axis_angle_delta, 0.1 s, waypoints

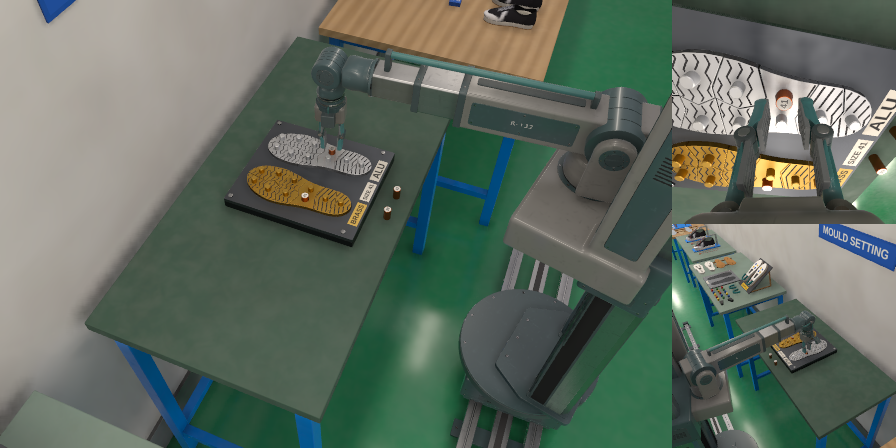R 635 172 925, 0 0 -100, -91 -42 0, 28. Base. Camera -13 1063 2009, 36 -50 -79, -82 -58 -1

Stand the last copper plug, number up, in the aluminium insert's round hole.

position: -2.8 -0.6 10.8; gripper: 7.3
base: 0.0 0.0 0.0
